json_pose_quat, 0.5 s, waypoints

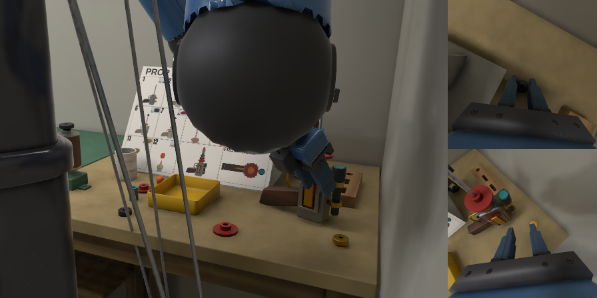R 327 -130 116, 61 -5 -79, -9 -100 0, 31. L 615 126 19, 31 31 -90, 70 -71 0, 25. Base. Camera -232 -508 356, 64 72 -27, 75 -66 2
{"right": {"position": [0.327, -0.130, 0.116], "rotation": [0.014, 0.944, -0.043, 0.326], "gripper": 0.031}, "left": {"position": [0.615, 0.126, 0.019], "rotation": [0.086, -0.902, -0.368, -0.209], "gripper": 0.025}, "base": [0.000, 0.000, 0.000]}

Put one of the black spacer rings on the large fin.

{"left": {"position": [0.622, 0.114, 0.067], "rotation": [0.091, -0.864, -0.465, -0.171], "gripper": 0.000}}
